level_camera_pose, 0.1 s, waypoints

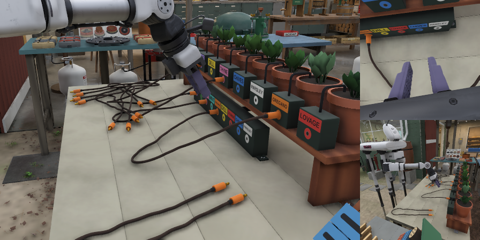R 51 231 803, 47 86 20, 39 0 -92, 27. Base. Camera 388, 0 36 93, 100 0 0
R513558451547586520539500408027 B500500500

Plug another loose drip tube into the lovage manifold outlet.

R512561436546586522544500410027
